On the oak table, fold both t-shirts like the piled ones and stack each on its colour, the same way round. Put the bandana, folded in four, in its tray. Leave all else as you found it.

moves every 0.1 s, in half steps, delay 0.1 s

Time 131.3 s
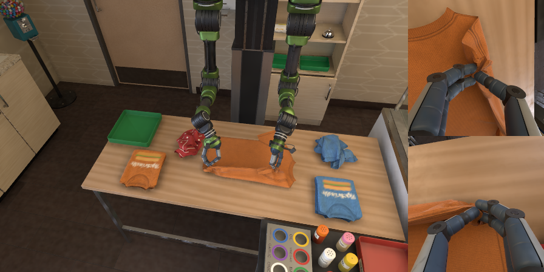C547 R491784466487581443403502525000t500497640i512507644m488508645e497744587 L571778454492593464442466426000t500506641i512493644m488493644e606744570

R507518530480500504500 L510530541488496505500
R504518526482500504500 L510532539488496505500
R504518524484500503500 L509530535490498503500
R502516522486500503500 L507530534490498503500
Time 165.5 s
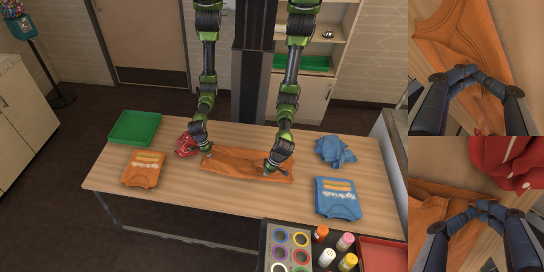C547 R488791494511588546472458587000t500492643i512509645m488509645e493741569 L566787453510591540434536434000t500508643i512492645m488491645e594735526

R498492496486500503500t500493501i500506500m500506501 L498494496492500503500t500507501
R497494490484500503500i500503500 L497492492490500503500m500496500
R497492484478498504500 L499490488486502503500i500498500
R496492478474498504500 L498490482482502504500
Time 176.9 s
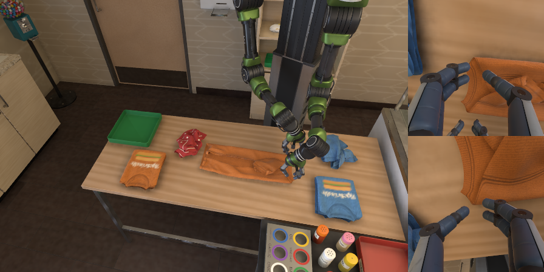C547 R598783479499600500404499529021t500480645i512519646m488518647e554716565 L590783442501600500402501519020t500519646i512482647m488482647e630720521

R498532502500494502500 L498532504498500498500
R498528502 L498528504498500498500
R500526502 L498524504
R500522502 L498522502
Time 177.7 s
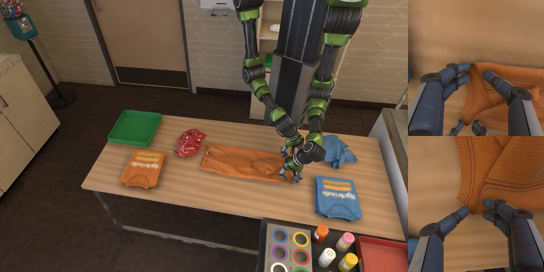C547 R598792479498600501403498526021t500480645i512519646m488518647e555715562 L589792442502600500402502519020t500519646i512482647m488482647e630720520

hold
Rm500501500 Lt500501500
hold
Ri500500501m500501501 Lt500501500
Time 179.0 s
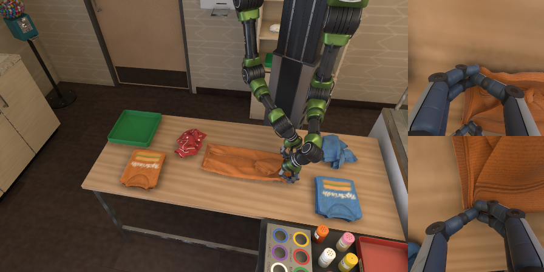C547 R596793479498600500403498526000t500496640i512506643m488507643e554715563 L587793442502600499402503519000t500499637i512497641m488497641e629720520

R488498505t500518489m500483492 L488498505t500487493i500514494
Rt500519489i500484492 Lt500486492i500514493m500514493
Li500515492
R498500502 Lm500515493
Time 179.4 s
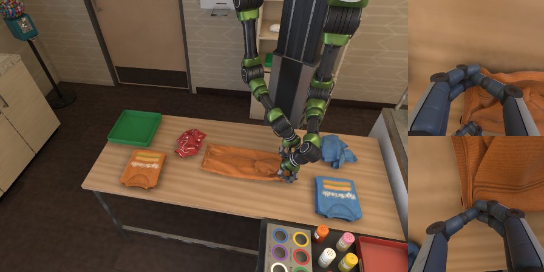C547 R594793480498600500403498526000t500496640i512506643m488507643e553716564 L586793443503600499402503519000t500499638i512498642m488498642e629720520

Lt500485491
hold
Li500515492m500515492
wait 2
R498492502 L498492502t500484490m500515492
R498484504500500498500 L498484502
R496476504500500496500 L496476502i500516492
R496472504 L496472502
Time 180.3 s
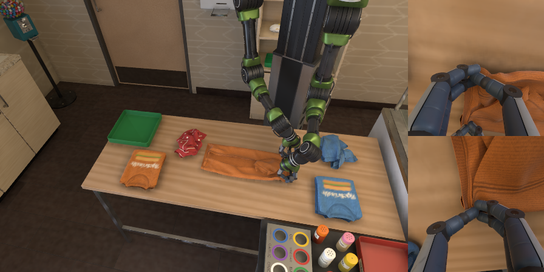C547 R594792480498600500403498526000t500496640i512506643m488507643e553716564 L585792443502600499402502519000t500499639i512499643m488499643e629720520

R494470505498500496500i500484492m500482491 L494468503
R492468505498500496500 L494468505i500516491m500516491
R491466507498500496500 L490464505
R488462505499500494500i500484492 L488462505t500509507i500497504m500496504
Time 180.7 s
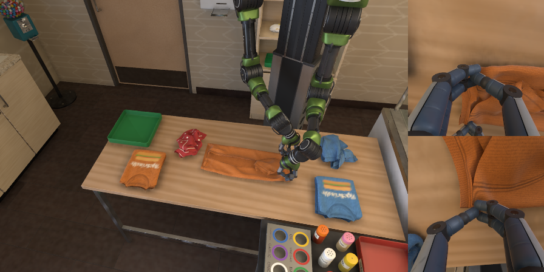C547 R593787480500600500403500526000t500496640i512505643m488507644e552717567 L585787443502600499402503519000t500499639i512499643m488499643e630720521

R487460507 L486460505500500498500t500507507i500498504m500498504
R487460507500500496500 L486460505t500505505i500500502
R491470507 L490470505t500500502i500503500m500503500
R494482505 Lt500501501i500501499m500502499
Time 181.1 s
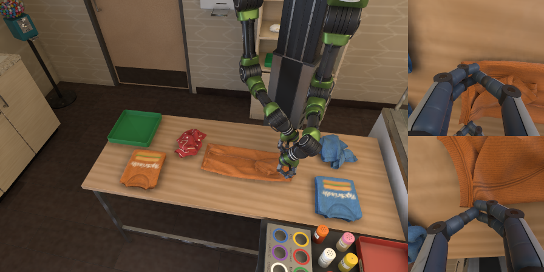C547 R591781481503600499403503526000t500496640i512505643m488507644e550717569 L583781443503600499402503519000t500502644i512497647m488497647e630720521

Lm500501499
Ri500484492 Lt500503501i500499499m500499499
L498498502t500499499i500503498m500503498
Lt500495498i500507497m500507497
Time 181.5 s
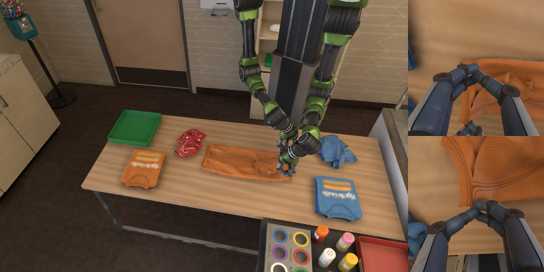C547 R591780481503600499403503526000t500497640i512505643m488506643e550717569 L582780443503600499402503519000t500501643i512497647m488496646e630720521

Rt500519488 Lt500494497i500508496m500508496
Lt500499499i500503498m500503498
Rt500519489 Lt500504502i500499500m500499500
Lt500504501
Lt500503501
Rt500519488i500483492m500482491 L502500502t500503501
L506502501t500506501i500497500m500497500
L508504501t500512502i500491501m500491501
L510506501t500514502i500489501m500489501
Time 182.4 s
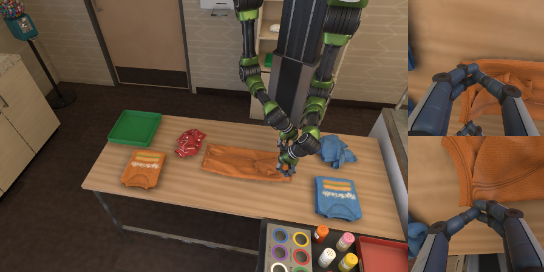C547 R591780481503600499403503526000t500497640i512505643m488506644e550717569 L583780443503600499402503519000t500504643i512495646m488495646e630720521

L510506501i500491500
L510508501t500506501i500494500m500494500
L510508501t500505501i500494500m500494500
L510508499
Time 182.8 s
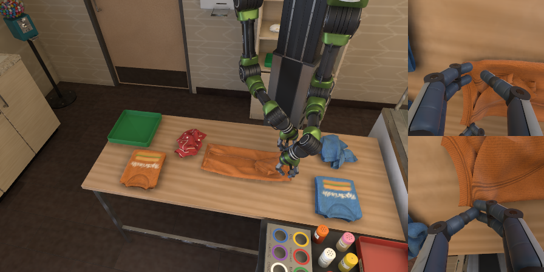C547 R591780481503600499403503526000t500497640i512505643m488506644e550717569 L584782443503600499402503519015t500517645i512485647m488485647e630720521

L510506499t500505500i500495500m500495500
L510506499500500502500t500503500
L510506501t500504500i500496500m500496500
L510506501
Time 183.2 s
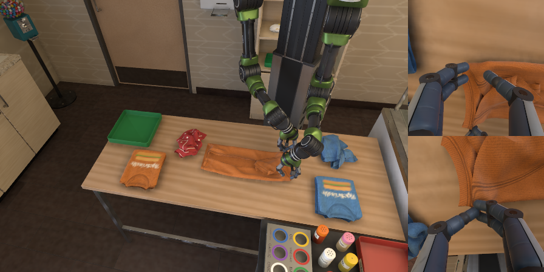C547 R591780481503600499403503526000t500497640i512505643m488506644e550717569 L586783443503600499402503519025t500522646i512480647m488480647e630720521

L508506501
hold
hold
hold
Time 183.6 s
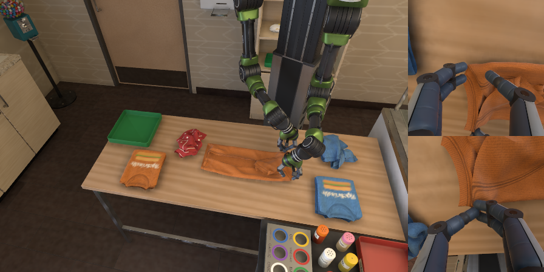C547 R591780481503600499403503526000t500497640i512505643m488506644e550717569 L587784442502600500402502519030t500524646i512477647m488477647e630720521

hold
L501504508
L503510516
L504516520
L504518520
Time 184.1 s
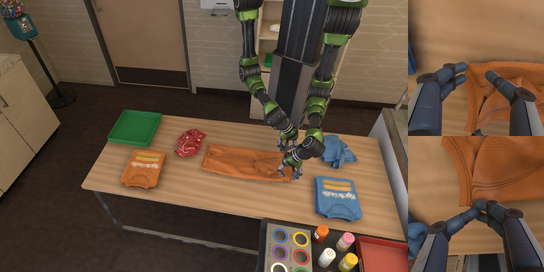C547 R591780481503600499403503526000t500497640i512505643m488506644e550717569 L587785443502600500402502519030t500524646i512477647m488477647e630720522

L502518518
L501518516
L501518512
L501518510
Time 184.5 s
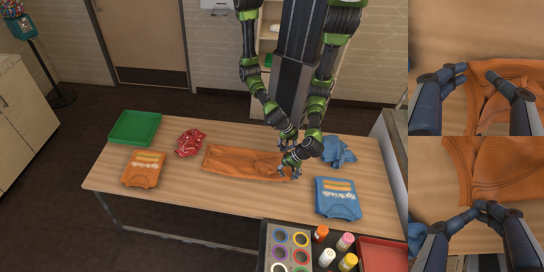C547 R591780481503600499403503526000t500497640i512505643m488506644e550717569 L588788446502600500402502519030t500524646i512477647m488477647e631720524

L501518506
L500518504
L500516502
L500516502
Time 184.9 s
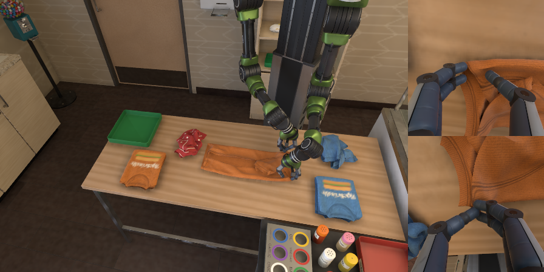C547 R591780481503600499403503526000t500497640i512505643m488506644e550717569 L588791446502600500402502519030t500524646i512477647m488477647e631720524

hold
hold
hold
hold
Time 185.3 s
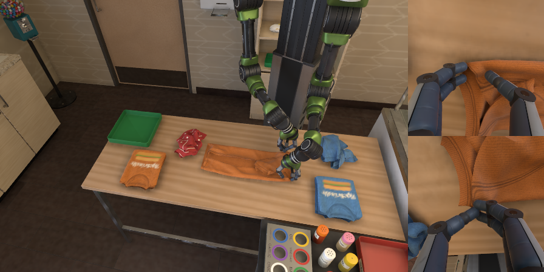C547 R591780481503600499403503526000t500497640i512505643m488506644e550717569 L588793446502600499402502519029t500523645i512477647m488477647e631720524

L498504504t500498500i500503499m500503499
Lt500492498i500508498m500508498
L496504504t500483494i500515495m500515495
L496504504t500475488i500521492m500521492
L494502503t500476487i500521491m500520491
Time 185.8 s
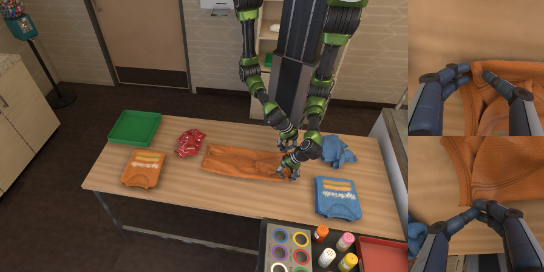C547 R591780481503600499403503526000t500497640i512505643m488506644e550717569 L587793447502600500402502519014t500516643i512484645m488485645e631720524

L494500503t500483492i500516494m500515494
L494498503t500488495i500512496m500511496
L494498505t500487494i500512495m500512495
L492500505t500485492i500514494m500514494
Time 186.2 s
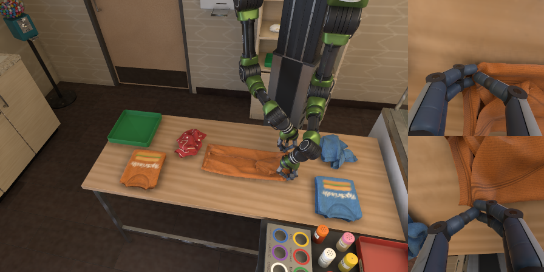C547 R591780481503600499403503526000t500497640i512505643m488506644e550717569 L586793447502600500402502519000t500505639i512494643m488494642e631720523

L492500505m500515494
L492500503t500484491i500516493m500515493
L494500503t500483490i500516492m500516492
L494500503t500482490i500516492
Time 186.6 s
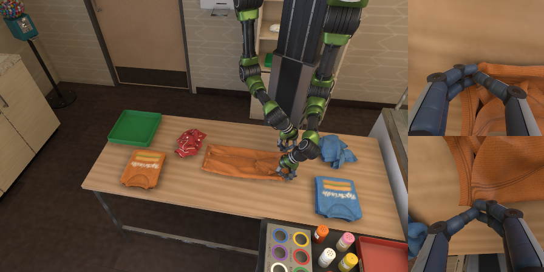C547 R591780481503600499403503526000t500497640i512505643m488506644e550717569 L585793447502600500402502519000t500505639i512494643m488494643e631720523

L494500505m500516492
hold
Li500517492m500517492
hold
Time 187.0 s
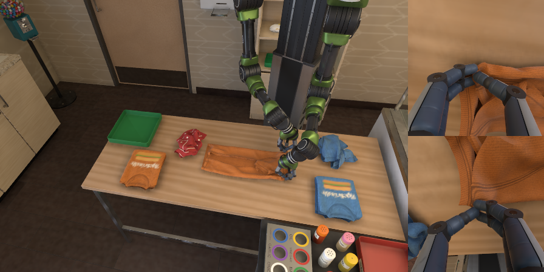C547 R591780481503600499403503526000t500497640i512505643m488506644e550717569 L584793447502600500402502519000t500504640i512494643m488494643e631720523

Lt500482489
hold
Lt500481489i500518491m500517491
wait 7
L498488500
R500498502 L498476498
R498496502 L496466496
R498494500 L496462496
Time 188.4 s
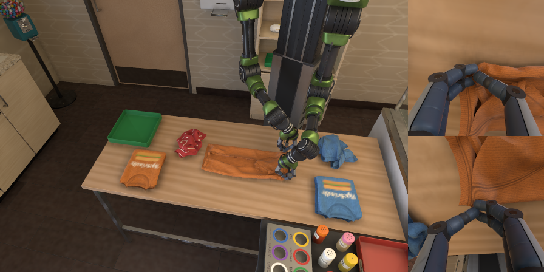C547 R591780481503600499403503526000t500497640i512505643m488506644e550717569 L584792447502600500402502519000t500504640i512494644m488495644e631720523

R498494500 L496458496500500498500
R498492502 L494456499
R496490502 L492454499
R494486505500502498500 L490454497498500498500m500518491
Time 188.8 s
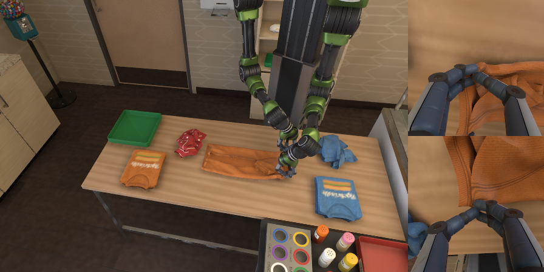C547 R591779481503600499403503526000t500497640i512505643m488506644e550717569 L583785446503600500402503519000t500504640i512495644m488494644e631720523

R490480505 L486452497498500496500
R486474505500502496500 L484450497
R485470507500502496500 L480450500499500494500
R483466508497502494500 L478450502
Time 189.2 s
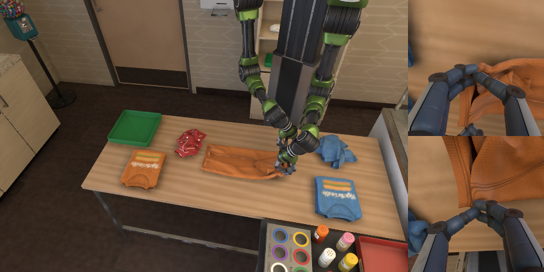C547 R589776481505600499404505527000t500497640i512505643m488506644e549718571 L581778445505600499402505519000t500504640i512495644m488495644e630720522

R483464508497502494500 L476450504499500494500
R478464506497502494500 L476450506
R476462506499502494500 L475450508499500494500
R475462508500502496500 L473450508499500494500
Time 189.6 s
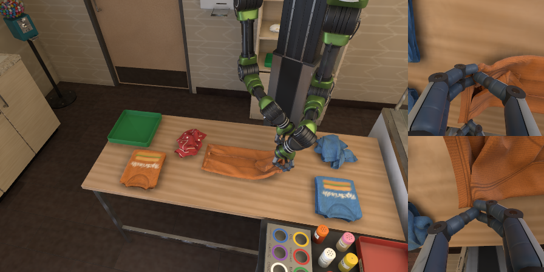C547 R586771482508600498404508528000t500497640i512505643m488506644e548718573 L578770446508600498402508519000t500504640i512495644m488495644e630720520

R471458509500502496500 L471452509497500494500
R469456509499502494500 L469452509497500494500
R467454509499502494500 L465452509499500494500
R465452511499502494500 L463452509499500494500
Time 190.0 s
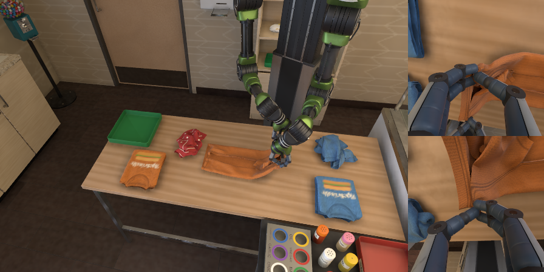C547 R582765483510599497405510529000t500497640i512505643m488506644e547719574 L574764447510599498402511519000t500504640i512495644m488495644e629720518

R461450511499502494500 L461452510499500494500
R459448512499502494500 L459452512497500494500
R455446512499502494500 L457452512497500494500
R457448512499502494500 L459456512497500494500
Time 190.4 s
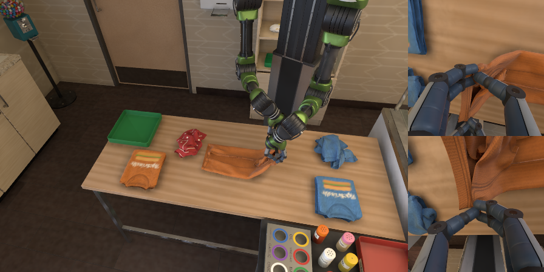C547 R576757484514599497406514530000t500497640i512505643m488506644e546719576 L568756448514599497403514519000t500504640i512495644m488495644e626720514

R467460509 L469468511
hold
hold
L500496502
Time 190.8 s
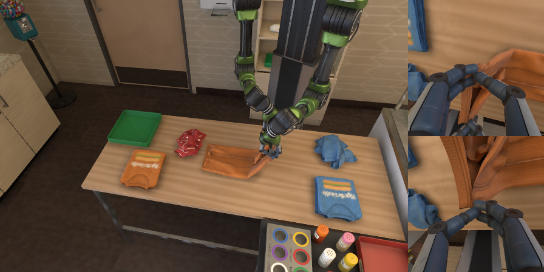C547 R571751485516599496406517530000t500497640i512505644m488506644e545719577 L562751449516599496403517518000t500504640i512495644m488495644e623719511

hold
hold
hold
hold
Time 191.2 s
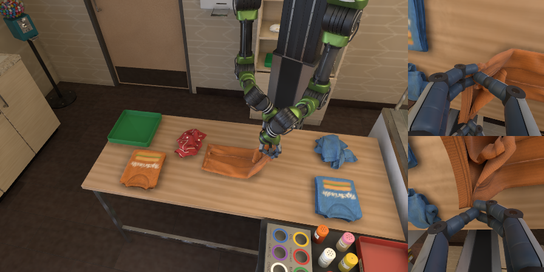C547 R571751485516599497406517530000t500497640i512505644m488506644e545719577 L562751449516599496403517518000t500504640i512495644m488495644e623719511

hold
hold
hold
B501497500
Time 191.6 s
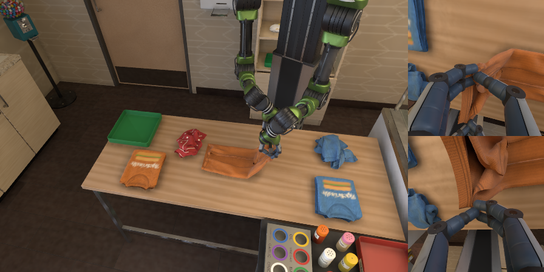C547 R571751485516599497406517530000t500497640i512505644m488506644e545719577 L562751449516599496403517518000t500504640i512495644m488495644e623719511

B506488500
R498500502498500498500 B513475500
L490498505500500498500 B520462500
R486500505 B524453499
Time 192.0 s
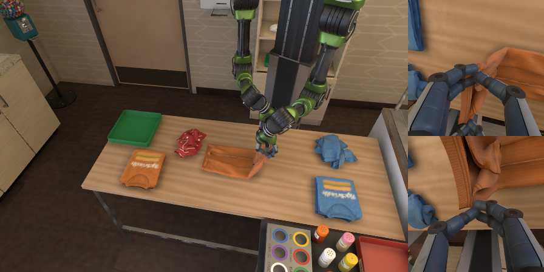C547 R564751487516599496406516530000t500497640i512505644m488506644e539719578 L556751451516599496403516518000t500504640i512495644m488495644e617719513

B526449499
B525450499
B523456500
B518465500
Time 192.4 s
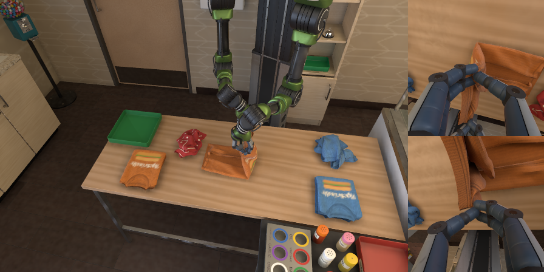C547 R538751493518598496407518531000t500497640i512505644m488506644e516719584 L529751457517598496403518519000t500504640i512495644m488495644e594719518

B511478500
B504491499
hold
hold
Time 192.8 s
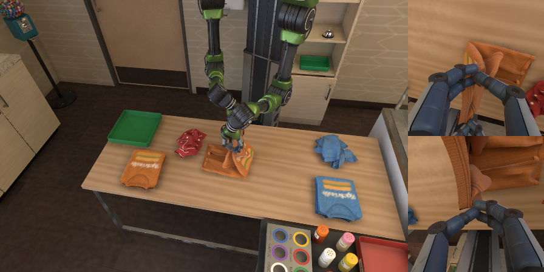C547 R530751495517598496407518531000t500497640i512505644m488506644e505719587 L521750459517598496403518519000t500504640i512495644m488495644e583719521

hold
hold
hold
hold
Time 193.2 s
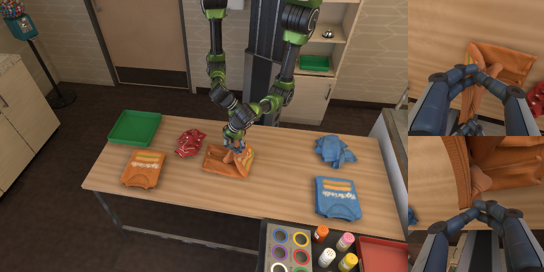C547 R531751494517598496406517531000t500497640i512505644m488506644e505719586 L523751458517599496403517519000t500504640i512495644m488495644e583719520

hold
L504498502
hold
hold
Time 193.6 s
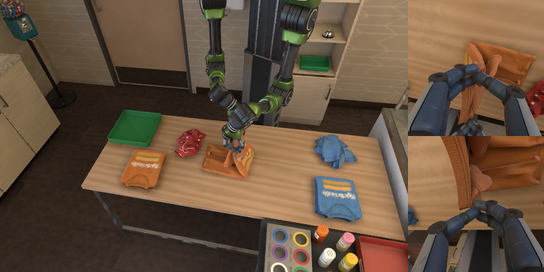C547 R531751495517598496406518531000t500497640i512505644m488506644e505719587 L522750459517599496403517519000t500504640i512495644m488495644e583719520

hold
hold
hold
hold
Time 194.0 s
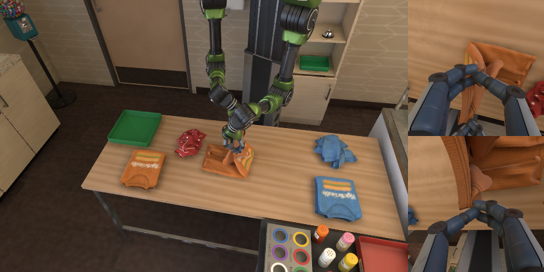C547 R531751495517598496406518531000t500497640i512505644m488506644e505719586 L522751458517599496403517519000t500504640i512495644m488495644e583719520

hold
R488510505499500494500 L488510505497500494500
R477522508497500488500 L475522508497500488500
R465532511497500484500 L465532511497500484500
R459536514496500482500 L459536512496500482500
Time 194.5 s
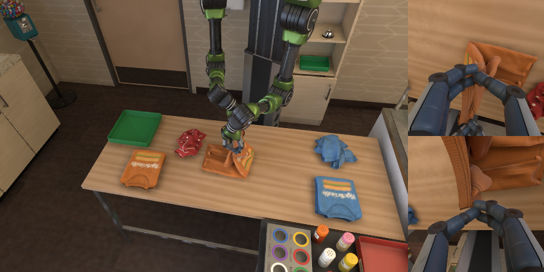C547 R529752495519598495407520531000t500497640i512505644m488506644e505719587 L521752459519598495404520519000t500504640i512495644m488495644e582719520

R459538514496500482500 L459536514496500482500
R459538514496500482500 L459536514494500482500
R461538513495500484500 L461536513495500484500
R461538513495500484500 L461538513495500484500
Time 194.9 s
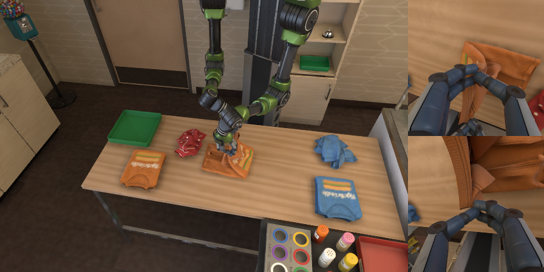C547 R522759497530595493410531530000t500497640i512505644m488506644e504720591 L514759461530595493407531518000t500504640i512495644m488495644e576718517

R461538513497500484500 L461538511497500484500
R459538512497500484500 L459538512497500484500
R459540512497500484500 L459538512497500484500
R459540512497500486500 L459540514497500486500
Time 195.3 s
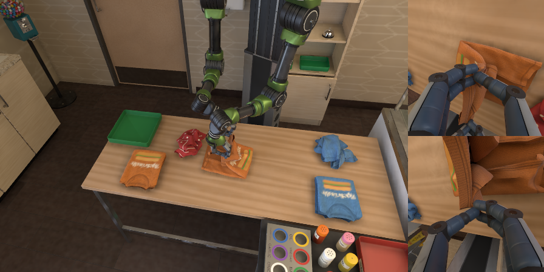C547 R517764498537592492412538529000t500497640i512504644m488506644e503720592 L509764462538592492409538517000t500504640i512495644m488495644e572717515

R461540511497500486500 L461538513495500486500
R461538513497500486500 L461538513495500486500
R461540513497500486500i500483491 L459538514497500486500
R461540513497500486500 L461540511497500488500
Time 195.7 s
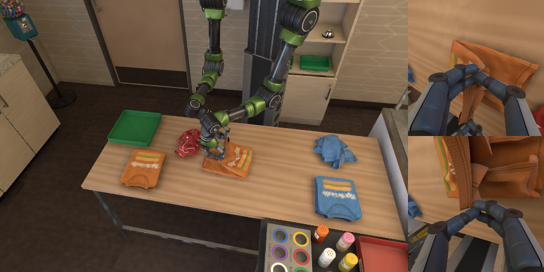C547 R511770500545589490416546528000t500497640i512504644m488506644e502719591 L502770464545589490413546516000t500504640i512495644m488495644e565716513

R459540512497500486500 L461540511497500488500
R461538511497500488500 L463538511497500488500
R473528508 L473526510
hold
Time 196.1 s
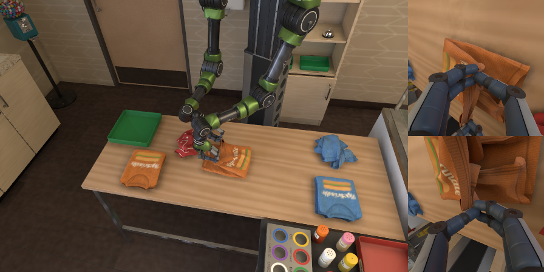C547 R504777502552584488420553527000t500497640i512504644m488506644e499719588 L495777465552584488417554515000t500504640i512495644m488495644e556712510

hold
L500500502
hold
hold
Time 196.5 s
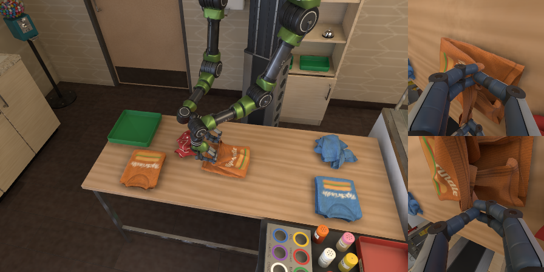C547 R502779502553584488420554527000t500497640i512504644m488506644e499719587 L494779466553584488418555515000t500504640i512495644m488495644e555711510

hold
R500498502
hold
hold
hold
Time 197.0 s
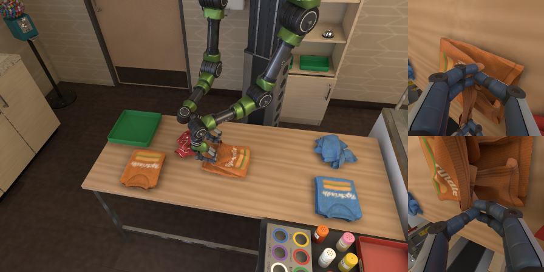C547 R502779502553584488420554527000t500497640i512504644m488506644e499719587 L494779466553584488417554515000t500504640i512495644m488495644e555711510

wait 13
R502500502500500498500
hold
hold
hold
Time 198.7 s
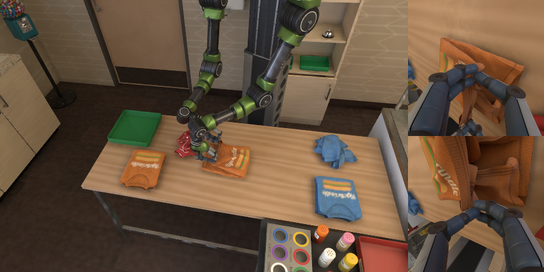C547 R502779502553584488421555527000t500497640i512504644m488506644e499719587 L494779466553584488417554515000t500504640i512495644m488495644e555711510

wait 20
R492506503500500498500 L492508503498500496500
R482514506497500494500 L482516504497500494500
R474520506497500492500 L474520504497502490500
R473524508497500490500 L472522504497500490500
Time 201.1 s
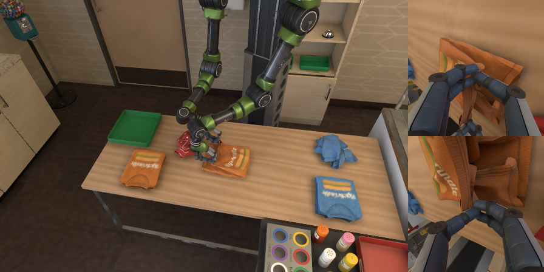C547 R501780503555583487422556527000t500497640i512504644m488506644e497719586 L492780466555583487419556515000t500504640i512495644m488495644e551710509

R475522508497500490500 L472522504497500490500
R477522508497500490500 L474522504497500490500
R479520508499500490500 L478520504499500492500
R481518508499500492500 L480518504499500492500
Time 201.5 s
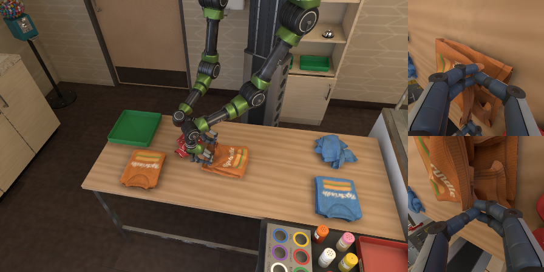C547 R497783504559580486425560526000t500497640i512504644m488506644e495718584 L488783466559579486422561514000t500504640i512495644m488495644e545706508

R482516506499500492500 L482516504499500492500
R485516507497500492500 L482514504497500492500
R484516505497500492500 L484514503497500492500
R486514505497500494500 L486514503497500494500
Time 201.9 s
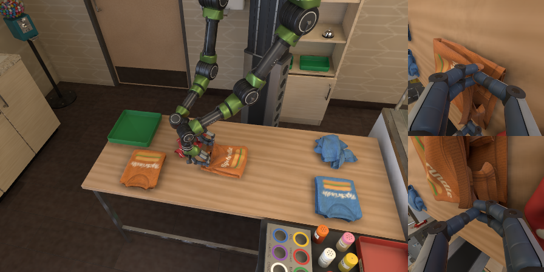C547 R494786505563577486428564526000t500497640i512504644m488506644e492717581 L485786467563576486425565514000t500504640i512495644m488495644e537701505

R490510505500500496500
hold
hold
R504498502500500500500
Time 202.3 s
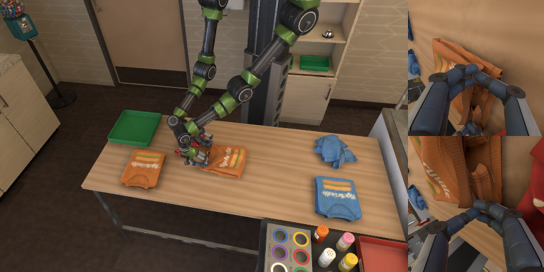C547 R492788505565574485430567525000t500497640i512504644m488506644e489716578 L483788467565574485427567513000t500504640i512495644m488495644e531695504

hold
hold
hold
hold
hold
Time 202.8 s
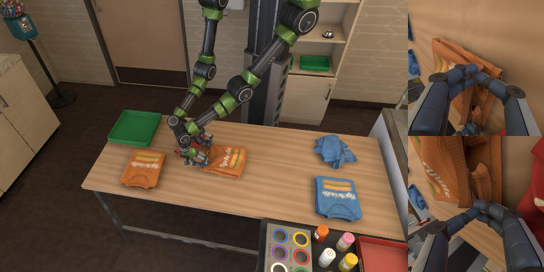C547 R492788505565574485430567525000t500497640i512504644m488506644e489716578 L483788467565574485427567513000t500504640i512495644m488495644e531695504

hold
L504496502
hold
hold
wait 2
